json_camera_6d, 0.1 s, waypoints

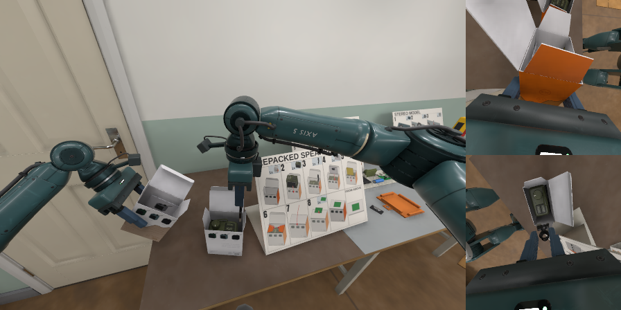R 16 106 394, -1 86 52, 7 -52 85, 23. L -235 155 427, 50 74 45, 4 50 -86, 65. Base. Camera 514, 0 -86 -51
{"right": {"position": [0.016, 0.106, 0.394], "rotation": [-0.998, -0.040, 0.053, 0.066, -0.517, 0.854], "gripper": 0.023}, "left": {"position": [-0.235, 0.155, 0.427], "rotation": [0.868, -0.446, -0.220, 0.039, 0.502, -0.864], "gripper": 0.065}, "base": [0.000, 0.000, 0.000]}

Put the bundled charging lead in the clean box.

{"right": {"position": [0.015, 0.118, 0.401], "rotation": [-0.998, -0.041, 0.052, 0.066, -0.517, 0.854], "gripper": 0.013}, "left": {"position": [-0.235, 0.154, 0.427], "rotation": [0.862, -0.458, -0.218, 0.051, 0.506, -0.861], "gripper": 0.063}, "base": [0.000, 0.000, 0.001]}
